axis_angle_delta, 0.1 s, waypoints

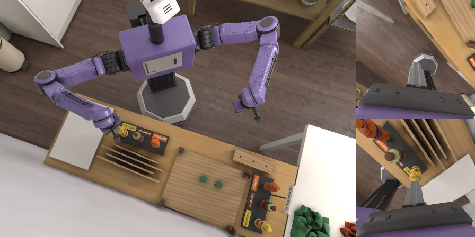R 374 -304 223, 0 0 -100, 39 -92 0, 0. L 468 280 255, 0 0 -100, 0 -100 0, 0. Base. Camera 659 -77 1303, -22 6 -97, 29 96 0

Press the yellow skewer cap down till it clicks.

right position: 0.0 -0.1 -2.0; rotation: 0.04 -0.43 0.90 0.5
left position: 0.0 0.0 0.0; rotation: 0.29 -0.96 0.01 0.4
base: 0.0 0.0 0.0
